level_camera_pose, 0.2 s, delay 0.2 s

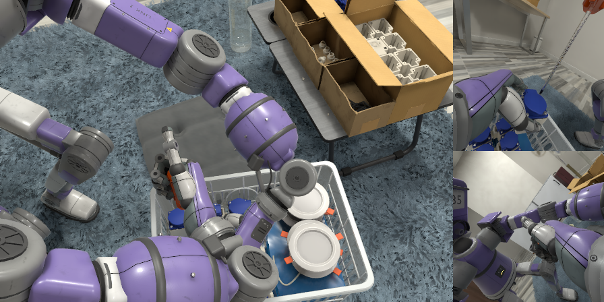R -156 522 334, -96 -1 29, 29 0 96, 0, tips 67 95 79, 22 42 68, 5 42 68, -12 40 66. L -72 777 326, -78 62 10, 13 0 99, 64, tips 15 -5 124, 20 -80 125, 4 -89 126, -13 -83 121. Camera 1166, -4 82 58, 100 4 0
R461631333404499529529500596000t500500500i500500500m500500500r500500500 L482694331422562510513500599064t500500500i500500500m500500500r500500500

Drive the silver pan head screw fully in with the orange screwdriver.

R461631333404498529529499596000t497501500i500501495m501502496r500501497 L482694331423562515519500598049t504463494i500523495m500512499r502505500
